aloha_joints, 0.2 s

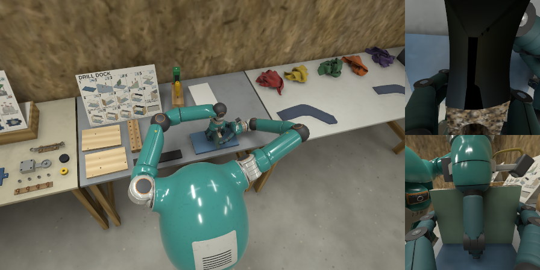R joints 72 100 -73 110 16 67 141, 400 -205 81, -5 100 3, 100 5 0, 126, tips 0 -72 146, 12 80 142, -12 80 142. L joints 132 9 -77 74 -83 89 4, 404 -201 38, 1 -1 -100, 1 -100 1, 42, tips 0 30 145, 12 -29 147, -12 -29 146. Torso joints 326. Base. Camera -375 184 1235, 55 -22 -81, -28 -96 7
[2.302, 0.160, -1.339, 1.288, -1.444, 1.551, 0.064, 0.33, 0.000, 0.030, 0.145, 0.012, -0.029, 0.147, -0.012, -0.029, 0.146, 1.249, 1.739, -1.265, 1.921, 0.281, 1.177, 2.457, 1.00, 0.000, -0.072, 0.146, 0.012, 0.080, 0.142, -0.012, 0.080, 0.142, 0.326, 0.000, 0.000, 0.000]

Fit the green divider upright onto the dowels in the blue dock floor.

[2.276, 0.140, -1.368, 1.268, -1.457, 1.539, 0.054, 0.33, 0.000, 0.030, 0.145, 0.012, -0.029, 0.147, -0.012, -0.029, 0.146, 1.235, 1.715, -1.278, 1.909, 0.272, 1.160, 2.445, 0.95, 0.000, -0.019, 0.148, 0.012, 0.039, 0.151, -0.012, 0.041, 0.150, 0.325, 0.000, 0.000, 0.000]
